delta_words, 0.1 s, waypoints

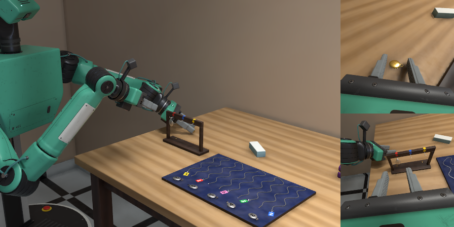R -73 400 1292, 62 53 58, 68 -1 -73, 39. L 77 545 1482, 80 59 -12, -15 0 -99, 44. Camera 1366, 0 31 95, 100 1 0

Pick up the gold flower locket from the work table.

R right 0 tipaway 0 L down 6
